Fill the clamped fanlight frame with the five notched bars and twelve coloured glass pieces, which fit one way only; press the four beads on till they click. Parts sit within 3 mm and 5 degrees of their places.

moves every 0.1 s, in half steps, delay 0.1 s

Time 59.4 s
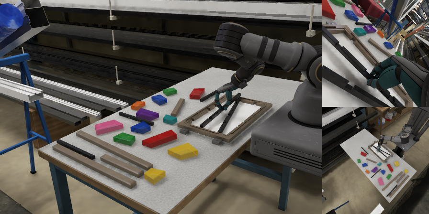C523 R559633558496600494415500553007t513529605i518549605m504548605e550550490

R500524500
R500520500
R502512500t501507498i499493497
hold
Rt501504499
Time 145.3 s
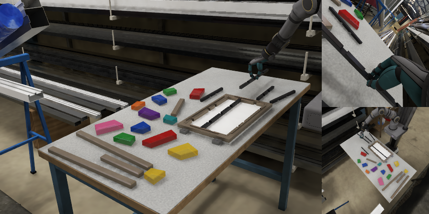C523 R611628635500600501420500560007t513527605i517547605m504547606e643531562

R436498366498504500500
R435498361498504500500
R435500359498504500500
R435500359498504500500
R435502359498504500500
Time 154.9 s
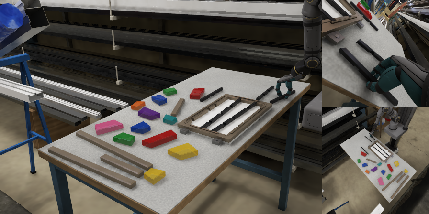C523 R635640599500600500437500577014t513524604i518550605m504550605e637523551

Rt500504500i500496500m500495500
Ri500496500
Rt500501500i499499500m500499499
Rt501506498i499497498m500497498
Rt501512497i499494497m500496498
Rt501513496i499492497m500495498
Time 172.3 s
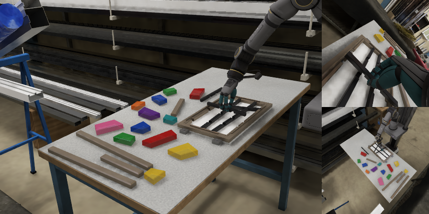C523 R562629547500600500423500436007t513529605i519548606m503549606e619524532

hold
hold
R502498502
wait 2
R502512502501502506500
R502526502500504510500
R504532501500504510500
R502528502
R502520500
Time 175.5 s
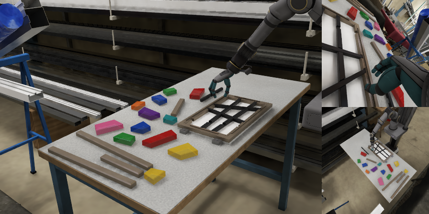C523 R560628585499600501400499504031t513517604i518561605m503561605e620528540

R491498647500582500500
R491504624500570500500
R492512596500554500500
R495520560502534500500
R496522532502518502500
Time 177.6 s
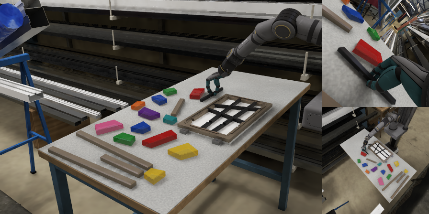C523 R557639618500600500423500564010t513526604i518548606m503549606e611550546

Rt500508497i499493497m500498498
Rt501513496i499491496m501497498
Rt501514495i499490496
Rt501514496m500496498
R500502500t501513496i499489496
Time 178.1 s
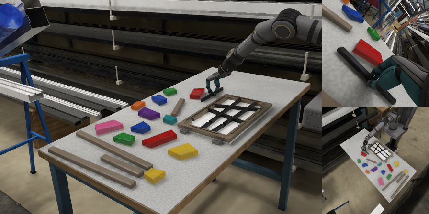C523 R557639618500600500423500564007t513527604i518547606m504548605e611550546

hold
hold
R502488498
R502470498
R500448498
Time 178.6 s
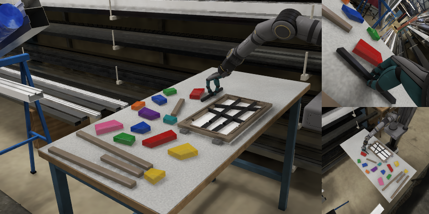C523 R557639618500600500423500564007t513527604i518546606m503547605e611550546

R501436494
R507440473
R512454445
R521474408500502500500
R529488379500504500500
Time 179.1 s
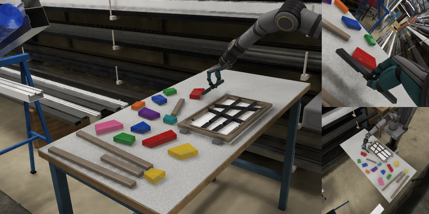C523 R558628614500600500423500564007t513527604i518546606m503547605e612540541

R535496356500508500500
R538500344498514498500
R534502340498528498500
R527504338498542498500
R507502343498564498500
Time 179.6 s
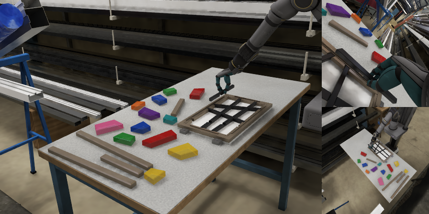C523 R564626585499600500429499570007t513527604i518546606m503547605e617523525

R488500349498582500500e506498385
R465500361498596500500
R449500372500604500500
R437502380500606498500
R434502386498602498500
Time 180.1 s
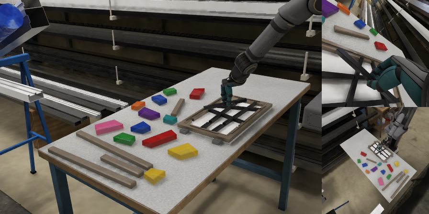C523 R561627554499600500479499598007t513527604i518546606m503547605e616524500

R439506401498588500500
R452508422498568500500
R470514452498544500500
R486518475498522500500t503514496i499490496
R495514493
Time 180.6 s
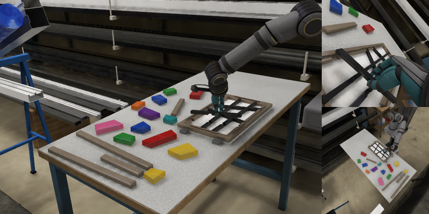C523 R549628534500600500541500591007t513527604i518546606m503547605e606541496

hold
hold
hold
R502510502504502503500
R502522502507504503500
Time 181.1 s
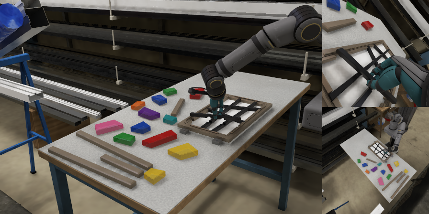C523 R548630533500600500542500591007t513527604i519546606m503547605e606542497

R502528502507504503500
R502524502
R502520502
R502518500
R502516500
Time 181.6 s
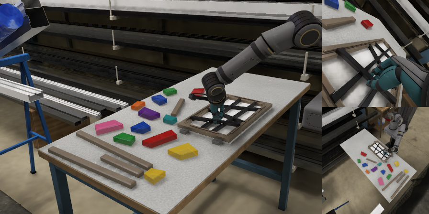C523 R548635533498600504544498590007t513527604i519546606m503547605e604545495

R500512500
R500506502
hold
hold
hold
R502500502t501507498i499495498m500498499
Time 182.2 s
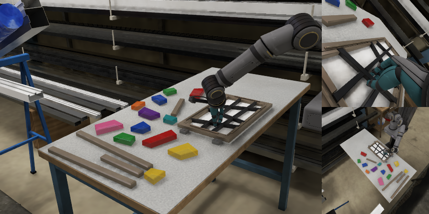C523 R548637533498600504544498590007t513527604i518546606m503547605e604547495

R502498502t500501500i500499500m500499500
R502488500t500499500i500501500m500501500
R500472500t500499500i500501500m500502500
R498456498500496500500t500498500i500502500m500503500
R494450491500490500500t500498500i500503500m500503500
R481460470500474500500t500492500i500512499m500509500
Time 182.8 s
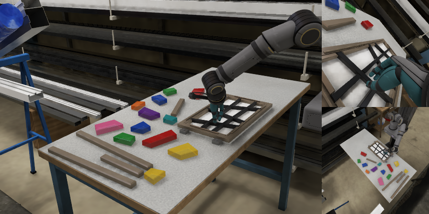C523 R548633533498600504543498590012t513524605i518549606m503550605e605545495

R463474446500456500500t500488500i500516499m500514500
R446488419498434498500t500484500i499518499m500517500
R434496398498416498500t500482500i499518500m500518500
R424498386498406498500t500482500i499517500m501518500
R421498381498402498500t500489500
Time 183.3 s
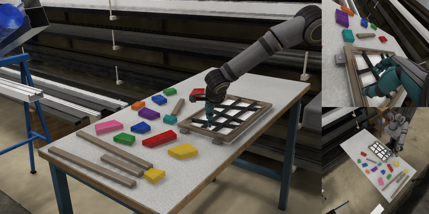C523 R538628518498600502502498600055t513504605i518573606m503572605e608541490

R422498384498404498500
R426500388498408498500m500502500
R438502407498422498500t500501500
R451502428498438500500
R469504458498462500500
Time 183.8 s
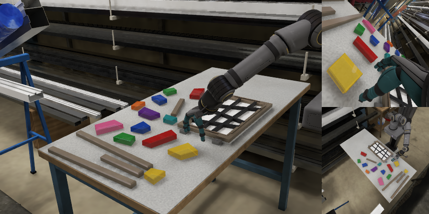C523 R522628494500600501440499580071t513497605i517581605m504581605e609543486

R486506479498480500500
R495506495
hold
hold
hold
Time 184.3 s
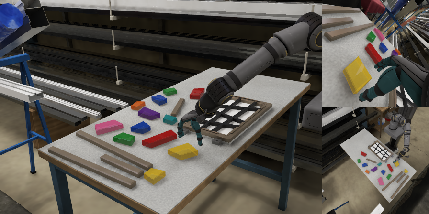C523 R520630490500600500430500572071t513498605i517581605m504581605e608545486

hold
B507499500
B519498501
B533497502
B545496502
B554496502
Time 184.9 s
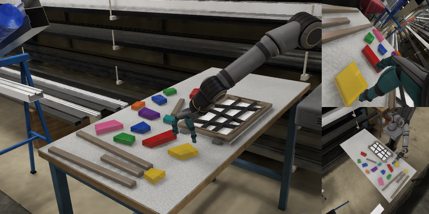C523 R513629496500600500430500571071t513498605i517581605m504581605e603545491

B561495502
B566495503
B567494503
R500498502 B564495503
B558495502
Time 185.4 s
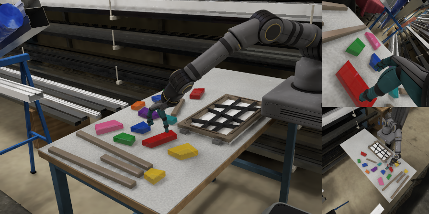C523 R488630519500600500429500571071t513498605i517581605m504581605e577545517

B549496502
B538497502
B525498501
hold
hold
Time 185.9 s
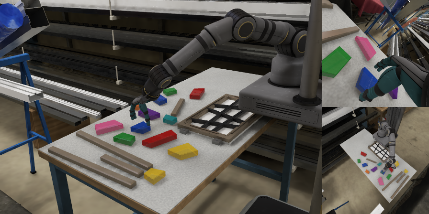C523 R476630530500600500429500570071t513498605i517581605m504581605e565545528

hold
hold
hold
hold
hold
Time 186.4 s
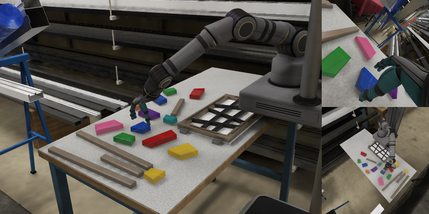C523 R476629530500600500429500570071t513498605i517581605m504581605e565545528

R502518511500502500500t500501500i500498500m500497500
R501538518t500503500i500496500m500495500
R501546518500502502500i500496500m500495500
R500536510t500503500i500496500m500495500
R501520504t500502499i500496500m500495500
Rt500502499i500496500m500495500
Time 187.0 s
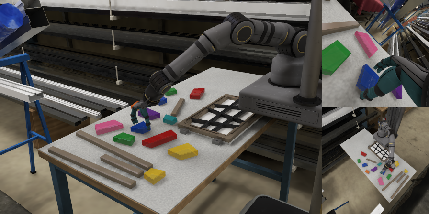C523 R476636532500600500430500571062t513501605i517576605m504576605e563549528

Rt500503500i500496500m500495500
Rt500505500i500496500m500495500
Rt500506500i500495500m500495500
Ri501496500m499500500
Rt499500500i501495500m500501500
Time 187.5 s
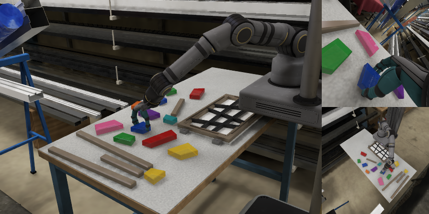C523 R476637532499600500430499571050t513506604i517569605m504569605e563550528

Rt500503500i500499500m500498500
Rt500509500i500495500m500496500
Rt501515499i499493499m500494499
Rt501515499i499492499
Rt501515499i500491499m500494499
Ri500491499
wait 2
R502484502
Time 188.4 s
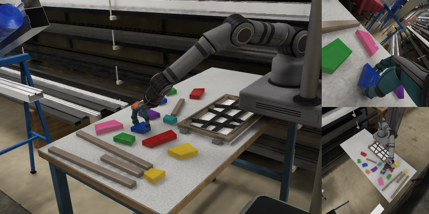C523 R476637532499600500430499571048t513508605i518568605m503568605e563549528

R502468502
R504450503500498500500
R509442506500490500500
R524448513500472500500
R541464522500450500500
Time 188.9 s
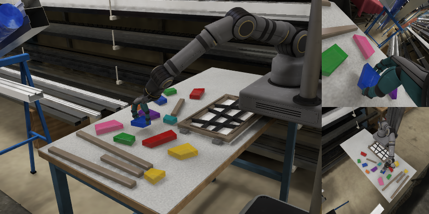C523 R477629533499600500427499569047t513508605i518568605m503568605e565544528

R563480530500426498500
R578492537500410498500
R588496541498400498500
R592500542498396498500
R592500540498394500500e523448639
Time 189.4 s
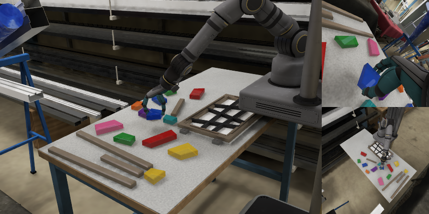C523 R492626539500600500401500516047t513508605i518568605m503568605e573526536

R590498539498392500500e522464641
R589496537498392500500e521478614
R592498540498392500500
R594500540498394498500
R593500544498394498500
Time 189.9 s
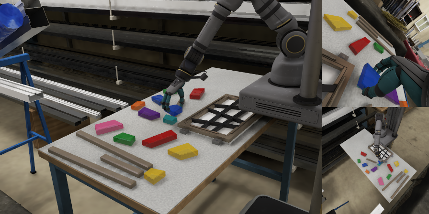C523 R513626548499600500425499434047t513508605i518568605m503568605e579517562

R591500544500394498500
R591502546500394498500
R589500543500394498500
R589500543500394498500
R589500543500394498500
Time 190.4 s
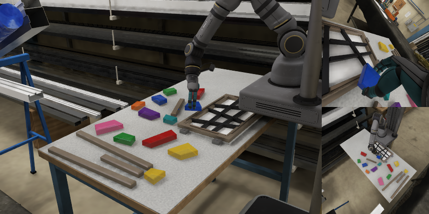C523 R531626556499600500486500401047t513508605i518568605m503568605e578518566

R588500543500394498500
R588500543500394498500
R584500542502398500500e497498481
R571504536502412500500e494498466
R556506529500430500500e491500460
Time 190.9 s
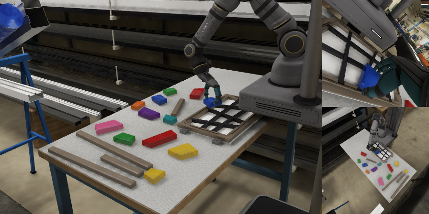C523 R552626565499600500564500423047t513508605i518568605m503568605e578519564

R533512518500456500500e486506467
R516516511500476500500e486510477
R505514505
hold
R500500502502500500500
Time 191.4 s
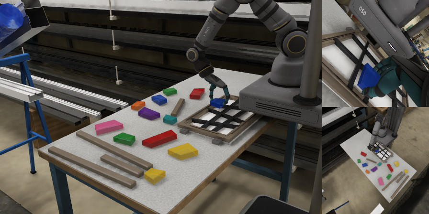C523 R556629567500600499579500438047t513508605i518568605m503568605e576520560

hold
R500498502
R502500502
R502504502500498498500
R504508503e491508492
R502514502e486512489
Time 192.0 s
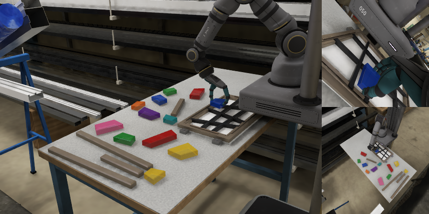C523 R556629567500600500579500438047t513508605i518568605m503568605e575520559

R502518502500498500500e486514487
R500518502e486514489
R500516502e488514490
R500512502e488510488
R502510502e490510488
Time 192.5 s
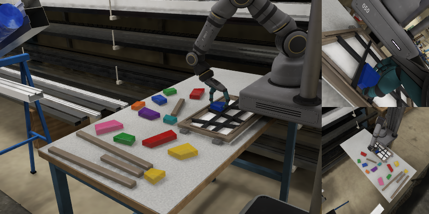C523 R556633567501600500579500439047t513508605i518568605m503568605e572523557

hold
hold
hold
R500502500t501511499i499493499m501496499
Rt500504500i500498500m500499500e498504489
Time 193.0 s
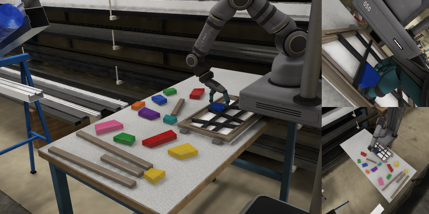C523 R556634568501600500579500439047t513508605i518568605m503568605e571524556

R500490502t500499500i500501500m500501500
R499476504500502500500t500499500i500502500m500502500e509490483
R491464513500512500500t500499500i500502500m500502500
R481460527500526500500t500497500i500503500m500503500
R460472551500550500500t500492500i500509500m500509500
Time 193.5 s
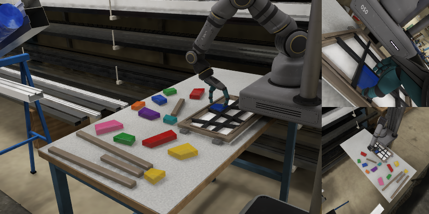C523 R555629569500600500576500434053t513505605i517571605m503571605e573523554

R443486575500570500500t500488500i500514500m500514500
R427496594500588500500t499491500m500511500
R419500605500598502500
R416500608500604502500
R416500610500606502500
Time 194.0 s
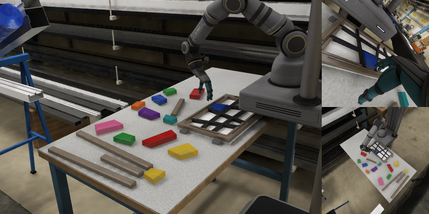C523 R542628585501600500530500405078t513494605i517585605m503584605e569528564

R416500608500606502500
R416500608500606502500
R414500608502606502500
R414500608502606502500
R414500608502606502500
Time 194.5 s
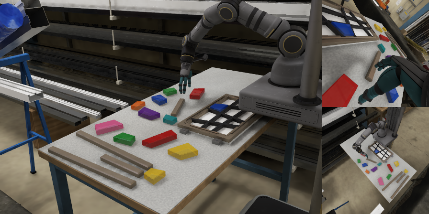C523 R524628608501600500454500411078t513494605i517585605m503584605e567537578

R419500603502602502500
R430504589502588502500
R446512569502570502500
R465520544502544502500
R481524525502524502500
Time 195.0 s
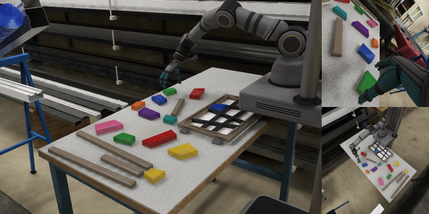C523 R508629627501600499409500458078t513494605i517585605m503584605e567544583

hold
R499508504
R500502500500502500500
hold
hold
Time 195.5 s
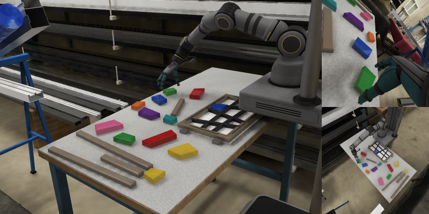C523 R507632629500600500407500465078t513494605i517585605m503584605e566546584

hold
R502512500t500502500i500497500m500497500
R502524498500498500500t500504500i500495500m500495500
R502530498t500504500i500495500
R502526500t500504500i500496500m500495500
R500516500t500504500i500495500m500495500
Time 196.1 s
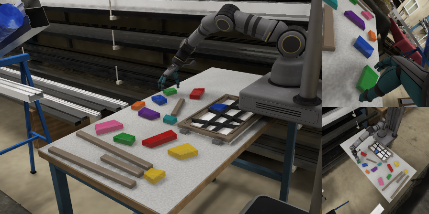C523 R507636629500600500407500464068t513498605i517579605m503580605e566549585

Rt500504500m500495500
Rt500503500i500496500m500495500
Rt500503500i500495500m500495500
Rt500503500m500495500
Rt500503500i500495500m500501500
Ri500499500m500499500
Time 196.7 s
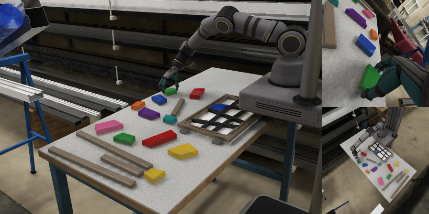C523 R507637629500600500407500464055t513504605i517572605m503572605e566550585

Rt500508500i500496500m500497499
Rt500513500i500492500m500495499
Rt500513500
Rt500514499i500491499m500494499
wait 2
R502484500m500495500
R502468500
R503448496500498502500
R505438487500492502500
